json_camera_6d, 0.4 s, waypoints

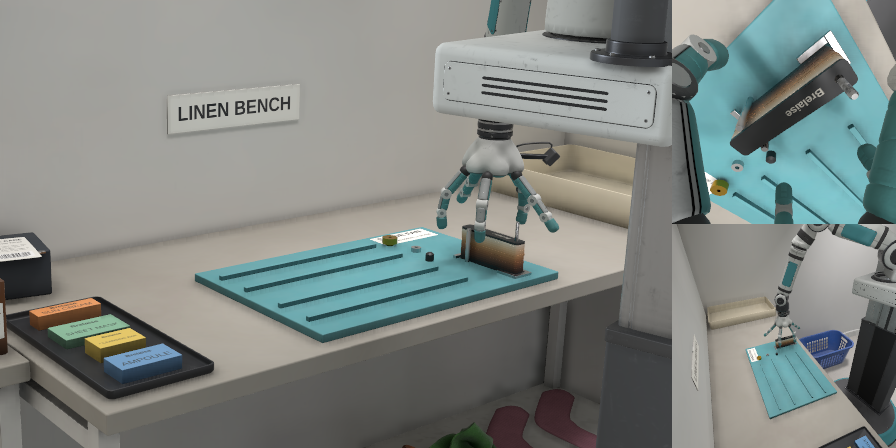R 263 -3 1922, -3 96 26, -81 13 -57, 140, tips 0 -76 147, 113 -37 129, 47 64 147, -47 64 147, -113 -37 129. Camera 596, 3 -96 -27
{"arm": {"position": [0.263, -0.003, 1.922], "rotation": [0.582, 0.229, -0.780, -0.813, 0.134, -0.567], "gripper": 0.140, "thumb": [0.000, -0.076, 0.147], "index": [0.113, -0.037, 0.129], "middle": [0.047, 0.064, 0.147], "ring": [-0.047, 0.064, 0.147], "little": [-0.113, -0.037, 0.129]}}

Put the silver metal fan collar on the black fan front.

{"arm": {"position": [0.234, -0.027, 1.935], "rotation": [0.340, 0.258, -0.904, -0.940, 0.064, -0.335], "gripper": 0.116, "thumb": [0.000, -0.068, 0.147], "index": [0.112, -0.036, 0.130], "middle": [0.037, 0.051, 0.147], "ring": [-0.036, 0.051, 0.147], "little": [-0.113, -0.036, 0.129]}}
